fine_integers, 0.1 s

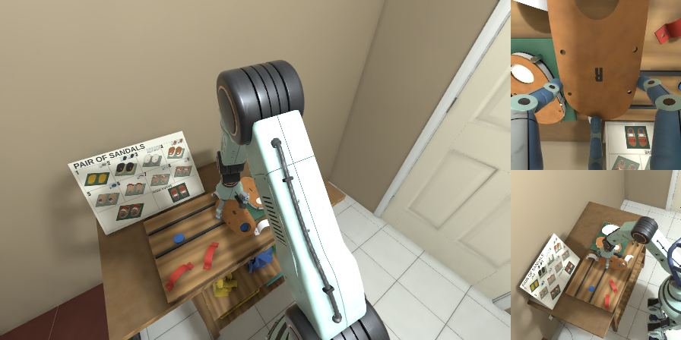R 433 -229 100, 20 -9 -98, 75 66 9, 95, tips 0 -61 148, 62 37 147, -29 17 146. Base. Camera 23 143 737, 46 -61 -65, -80 -60 0
43350,-22946,10001,12141,26583,44,9524,0,-6145,14806,6154,3665,14714,-2933,1676,14621,0,0,0

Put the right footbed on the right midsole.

43411,-23779,9993,12144,26585,38,8033,0,-5761,14882,5715,3149,14842,-2940,1684,14617,-6,9,-1
